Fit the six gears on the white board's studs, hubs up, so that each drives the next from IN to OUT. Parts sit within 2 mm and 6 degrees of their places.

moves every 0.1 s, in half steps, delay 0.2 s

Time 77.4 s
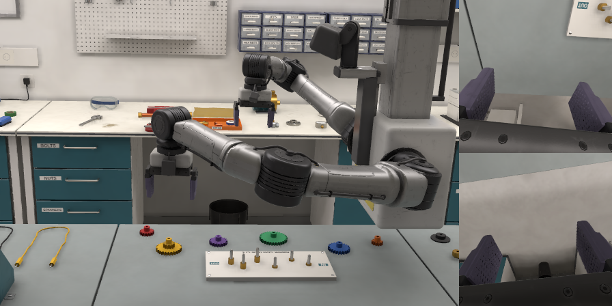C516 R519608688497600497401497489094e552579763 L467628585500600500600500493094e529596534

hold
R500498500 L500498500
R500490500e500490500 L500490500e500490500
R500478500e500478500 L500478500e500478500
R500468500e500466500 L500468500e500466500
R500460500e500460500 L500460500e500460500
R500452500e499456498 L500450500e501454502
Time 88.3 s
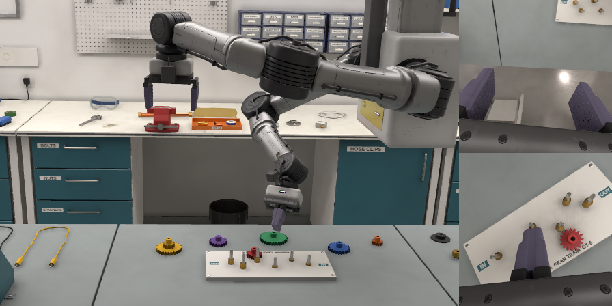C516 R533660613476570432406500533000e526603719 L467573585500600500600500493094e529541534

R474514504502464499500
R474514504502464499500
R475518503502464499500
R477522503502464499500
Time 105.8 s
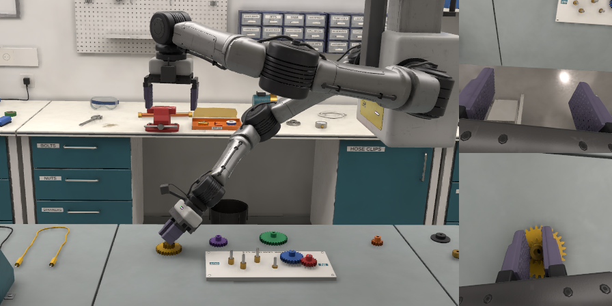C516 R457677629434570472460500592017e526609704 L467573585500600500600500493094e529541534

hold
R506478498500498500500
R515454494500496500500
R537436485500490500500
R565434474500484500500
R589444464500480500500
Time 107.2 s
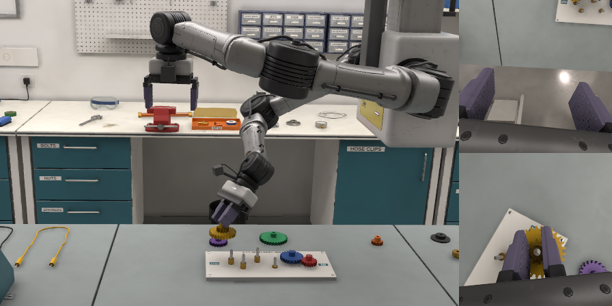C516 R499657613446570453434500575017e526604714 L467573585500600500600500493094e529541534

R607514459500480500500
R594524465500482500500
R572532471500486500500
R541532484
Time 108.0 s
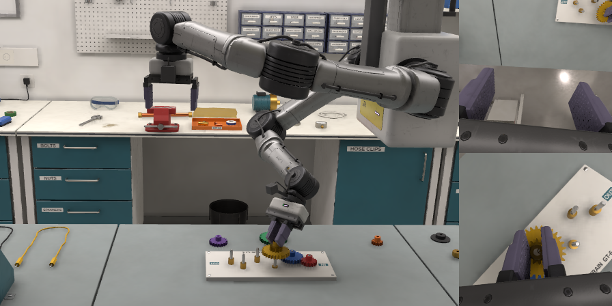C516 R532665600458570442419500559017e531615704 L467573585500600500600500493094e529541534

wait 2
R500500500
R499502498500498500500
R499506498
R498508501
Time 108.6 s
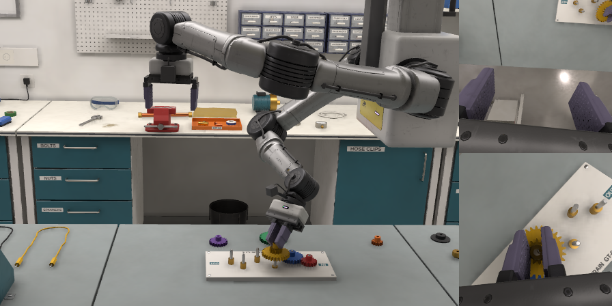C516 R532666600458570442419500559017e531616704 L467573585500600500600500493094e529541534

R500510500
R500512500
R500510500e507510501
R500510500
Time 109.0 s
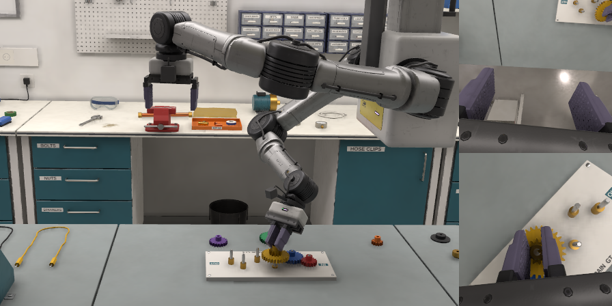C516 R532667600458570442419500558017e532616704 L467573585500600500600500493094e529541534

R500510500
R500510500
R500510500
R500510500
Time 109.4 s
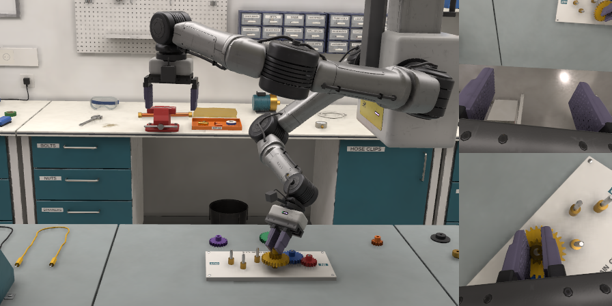C516 R532670600458570442419500558017e533618704 L467573585500600500600500493094e529541534

R500510500
R500510500
R500510500
R500508500
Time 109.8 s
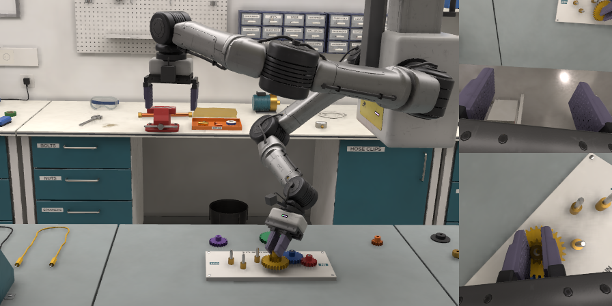C516 R532672600458570442419500558017e534619704 L467573585500600500600500493094e529541534

R500506500500500500510
R500502500500500500509
hold
hold
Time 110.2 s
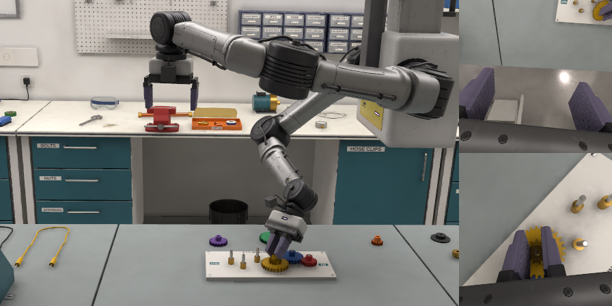C516 R532673600458570442419500558017e534619704 L467573585500600500600500493094e529541534

hold
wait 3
R499482503
R499468509500502500510
R500464537500506500500
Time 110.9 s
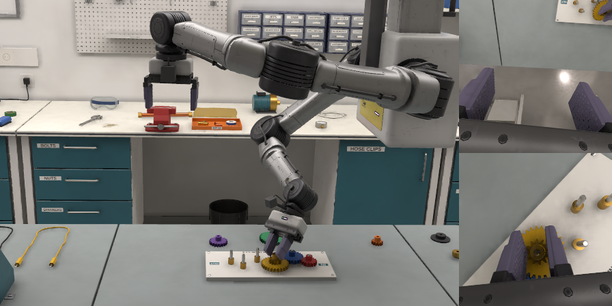C516 R532673600458570442419500558026e534619704 L467573585500600500600500493094e529541534

R502470568501512497500
R503480594501520497500
R501490605502524499500
R503500609502524499500
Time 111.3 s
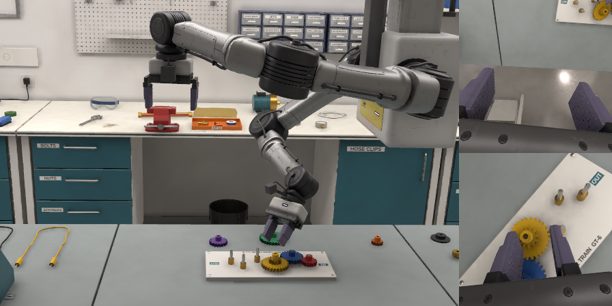C516 R532666610455570445422501563036e533617711 L467573585500600500600500493094e529541534

R503506609502524499500
R503514609502524499500
R502520603502522499500
R504528585502518499500
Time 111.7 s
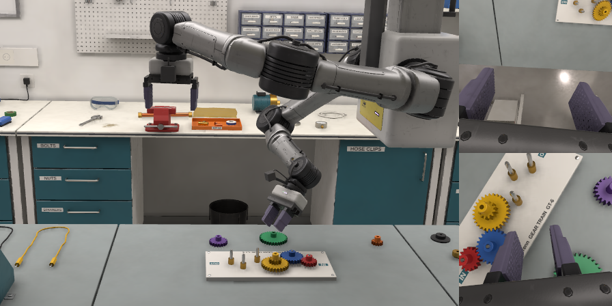C516 R533666633447571454435500576036e540616730 L467573585500600500600500493094e529541534

R503532561500514500500
R500532532500508500500
R500526511
R500514500
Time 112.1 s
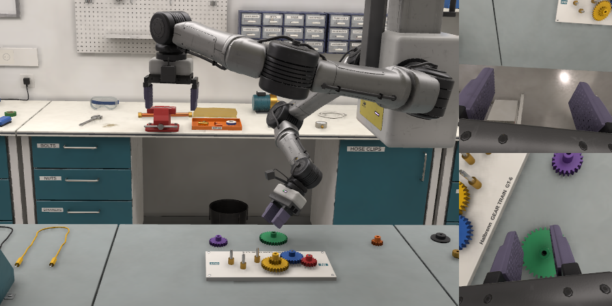C516 R533672649442572461445500583036e549615744 L467573585500600500600500493094e529541534

hold
R500500500
hold
hold
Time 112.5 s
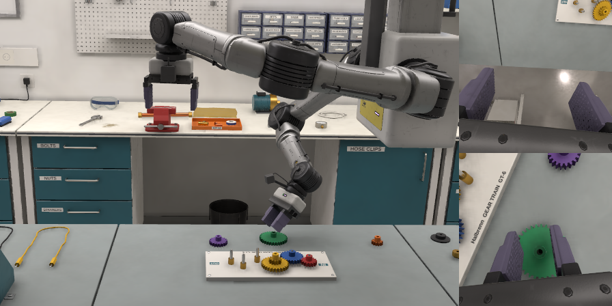C516 R533675650442572462445500584036e551616744 L467573585500600500600500493094e529541534

hold
R500512500
R500522500
R502526499
R502522499500500500464
R501514502
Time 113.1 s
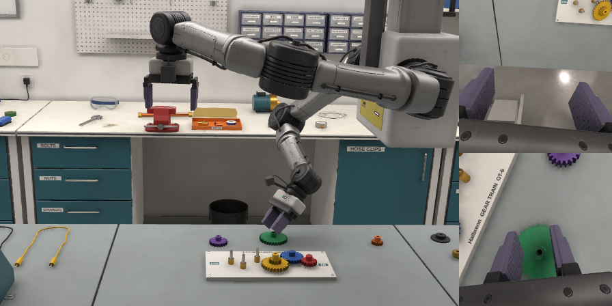C516 R533677650442572462445500584036e551617744 L467573585500600500600500493094e529541534

R499506503
hold
R500500500
hold
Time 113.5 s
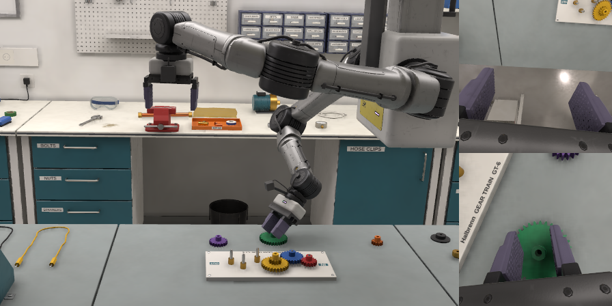C516 R534680650442572462445500583035e552618743 L467573585500600500600500493094e529541534

hold
hold
hold
R499482498
R499460492500498500500
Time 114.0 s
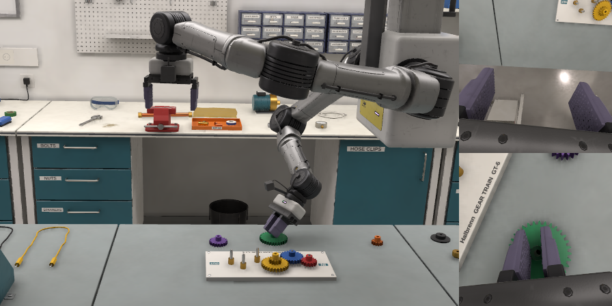C516 R533680650442572462445500584016e552618743 L467573585500600500600500493094e529541534

R491440473500492500500
R482432451500486500500
R475438428500482500500
R474450414500480500500
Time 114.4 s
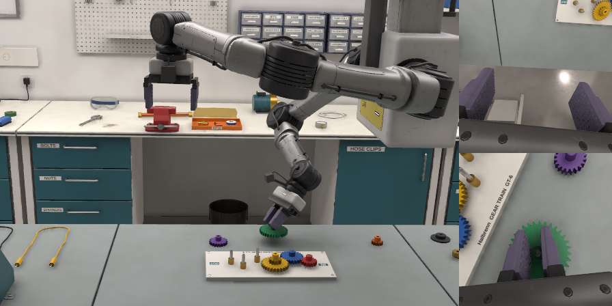C516 R533671646443572460442500581016e549615743 L467573585500600500600500493094e529541534

R471464406500480500500
R469474402500480500500
R468486403500482500500
R471496406500482500500
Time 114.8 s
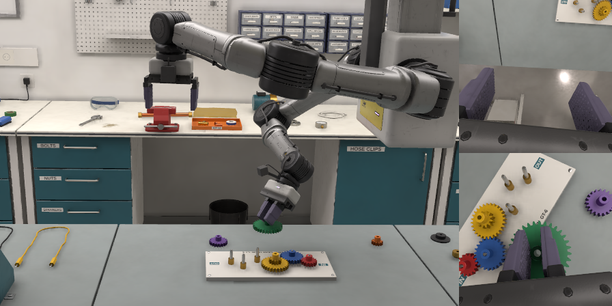C516 R527661628450572452431500572016e537612731 L467573585500600500600500493094e529541534

R476510424500486500500
R481518443498490501500
R492522469
R498520490500498500500
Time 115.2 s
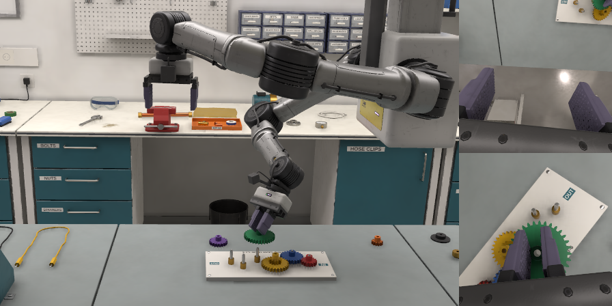C516 R521662610455572447423500564016e529610714 L467573585500600500600500493094e529541534

R500514500
hold
hold
hold
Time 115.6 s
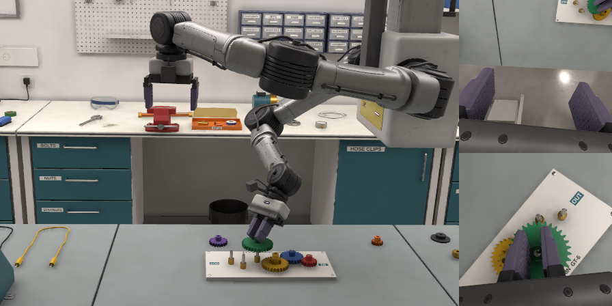C516 R520665607456572446422500563016e529611711 L467573585500600500600500493094e529541534

R503500501
hold
R503502501
R500506500
R500508500
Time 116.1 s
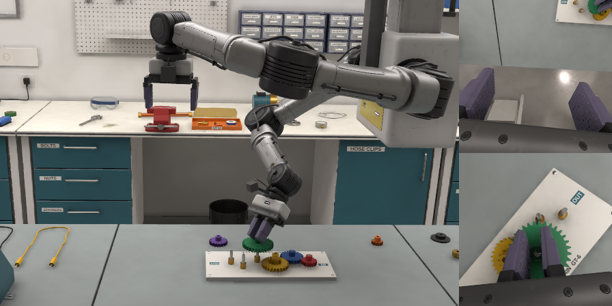C516 R520665607456572446422500563016e529612711 L467573585500600500600500493094e529541534

R500510500
R500510500
R500510500
R500510500
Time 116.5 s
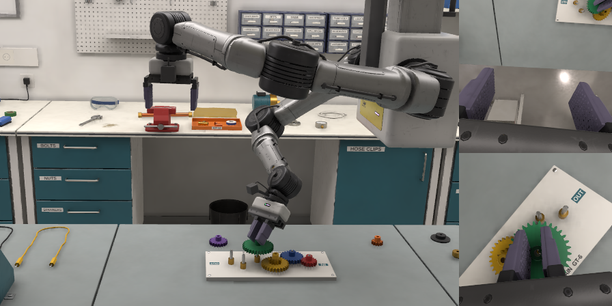C516 R520667607456572446422500563016e530612710 L467573585500600500600500493094e529541534

R500510500
R500510500
R500510500
R500512500
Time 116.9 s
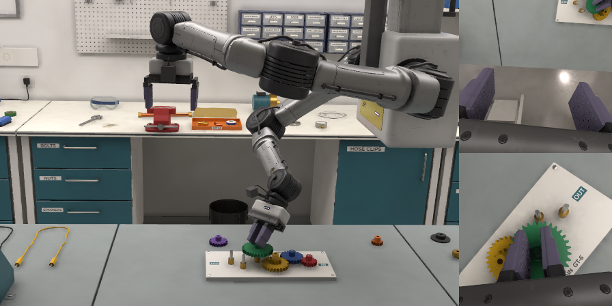C516 R520669607456572446422500563016e531613710 L467573585500600500600500493094e529541534

R500512500
R500510500
R500510500
R500508500
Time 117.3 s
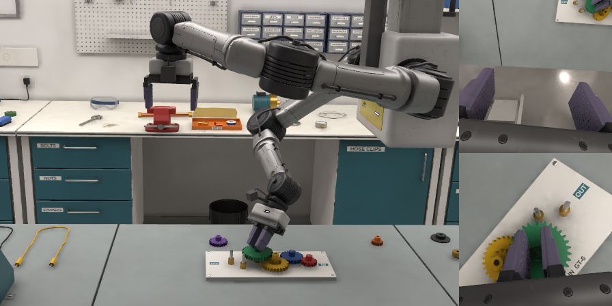C516 R520672607456572446422500563016e531614710 L467573585500600500600500493094e529541534

R500506500
R500502500500500500510
hold
hold
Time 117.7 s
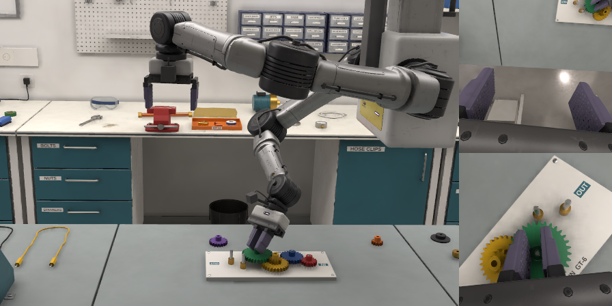C516 R520673607456572446422500563016e532615710 L467573585500600500600500493094e529541534

hold
hold
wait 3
R505482502
R513464506500498500510
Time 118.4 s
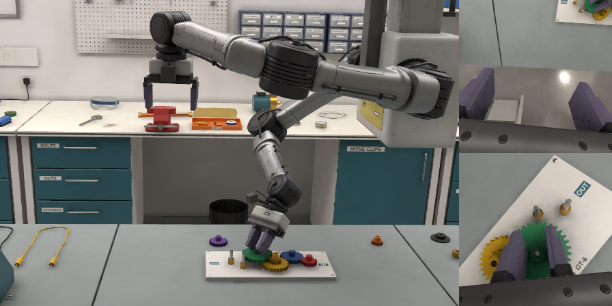C516 R520673607456572446422500563026e532615710 L467573585500600500600500493094e529541534

R539460517500494500500
R568466529500488500500
R593476538502486499500
R601484541502484499500
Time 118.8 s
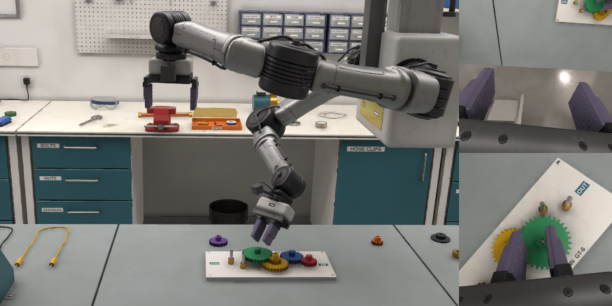C516 R526667610458572445420500560029e531613712 L467573585500600500600500493094e529541534

R603490541502482499500
R603492543501482497500
R605496542501480497500
R605500542500480500500
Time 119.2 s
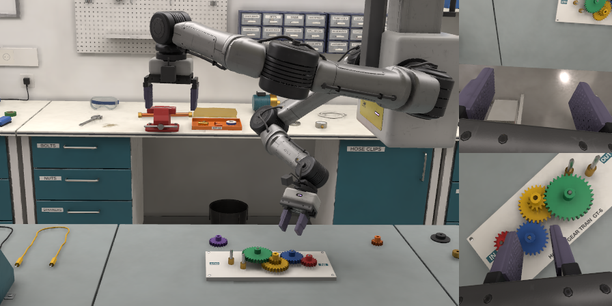C516 R547663618465573441414499550036e534614720 L467573585500600500600500493094e529541534

R605500542500480500500
R606502544502480499500
R603506543502480499500
R603508543502480499500
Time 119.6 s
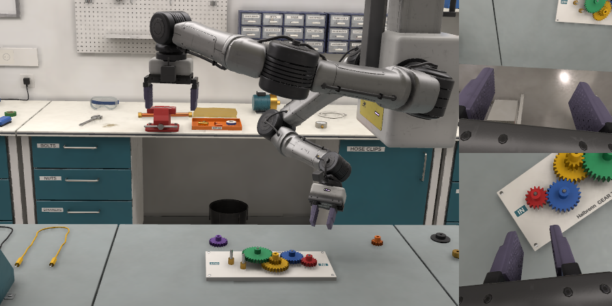C516 R569663628474573437407500537036e541618727 L467573585500600500600500493094e529541534

R603510543502482499500
R604514544501482497500e576534545
R603520543501482497500e606536565
R599524542502484499500e616528568
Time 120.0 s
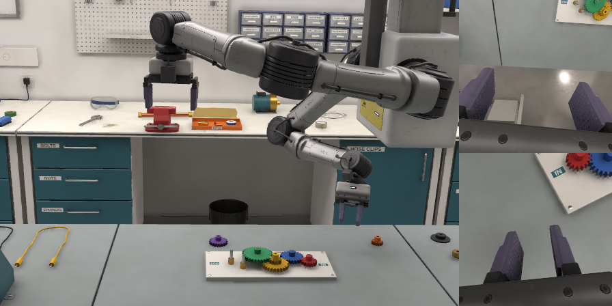C516 R591665637483574435403499524036e549624732 L467573585500600500600500493094e529541534

R581530534500486500500e585516546
R557534524500490500500e548508524
R529532512
R510526504
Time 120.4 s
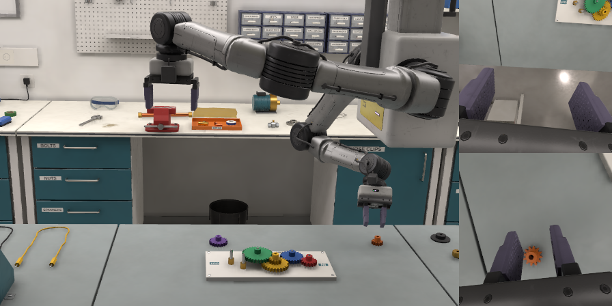C516 R610670645491574434401500513036e570629744 L467573585500600500600500493094e529541534

R503516501
hold
hold
hold
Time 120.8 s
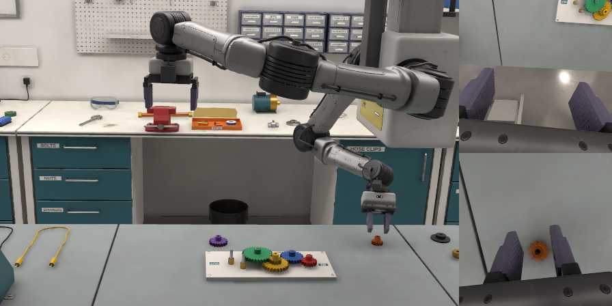C516 R613675646492574434401500512036e573630745 L467573585500600500600500493094e529541534

R502512499e513500506
R504524500500498500500e527502513
R505528502
R503522503500500500464
R498514501
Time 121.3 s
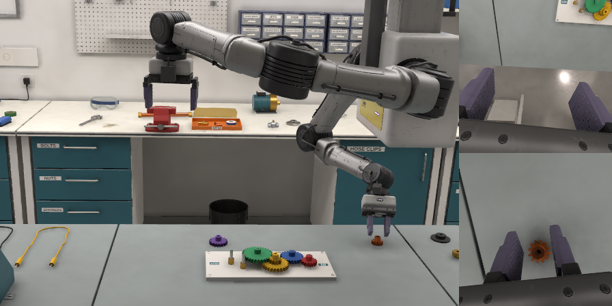C516 R613678646493574434401500511036e576630746 L467573585500600500600500493094e529541534

R499506498
R500502500
hold
hold
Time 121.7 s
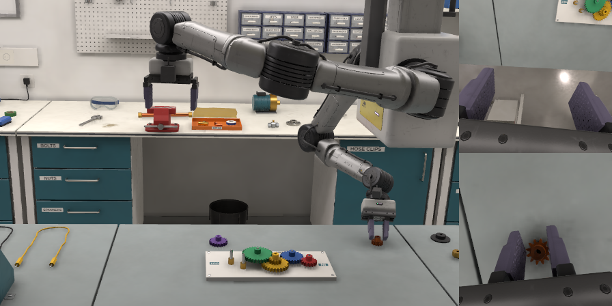C516 R613680646492574434401500512025e577631747 L467573585500600500600500493094e529541534

hold
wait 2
R495480498500502500500
R486456493500506500500
R460442481500512500500
